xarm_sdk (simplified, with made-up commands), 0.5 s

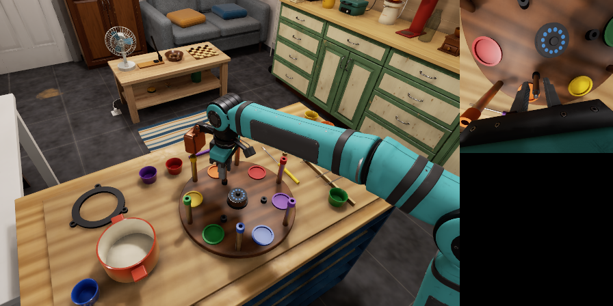R 720 142 86, 0 0 -100, -50 87 0, 28. Camera 223 486 726, 59 -43 -68, -57 -82 3
arm.set_servo_cartesian([719.5, 141.8, 86.0, 180.0, 0.1, -150.2])
arm.set_gripper_position(220)

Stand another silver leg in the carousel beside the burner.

arm.set_servo_cartesian([719.7, 108.7, 152.7, 179.9, 0.2, -150.2])
